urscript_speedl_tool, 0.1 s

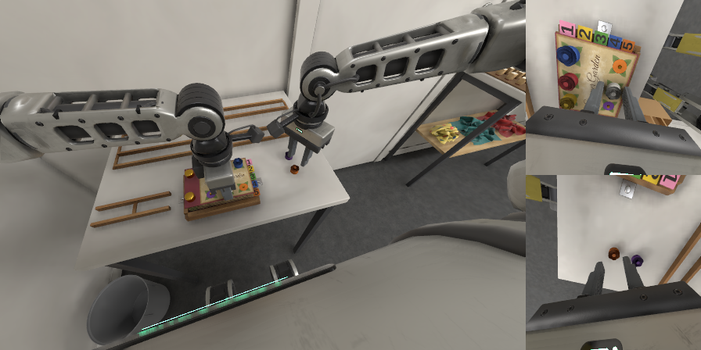R 95 359 311, 0 100 0, -70 0 72, 34. L -87 362 215, 0 100 0, 26 0 -96, 34. Base. Head -17 55. Camera 1205, 0 82 57, 100 0 0

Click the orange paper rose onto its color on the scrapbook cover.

speedl(in_tool([-0.005, 0.003, 0.135, 0.00, 0.00, 0.00]), a=5) # right
rq_move(177) # right
speedl(in_tool([-0.003, -0.001, -0.057, 0.00, 0.00, 0.00]), a=5) # left
rq_move(177) # left
set_base([0.000, 0.000, 0.00])
set_head([0.00, 0.00])
